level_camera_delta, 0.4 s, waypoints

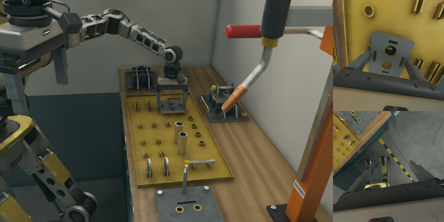R -204 258 499, 0 100 0, -27 0 -96, 110. L 47 632 1146, 2 99 -12, -99 0 -13, 96. Base. Camera 653, 2 50 87, 100 -4 0

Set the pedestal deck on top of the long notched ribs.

R500500500 L498470502500500500490 B500500500
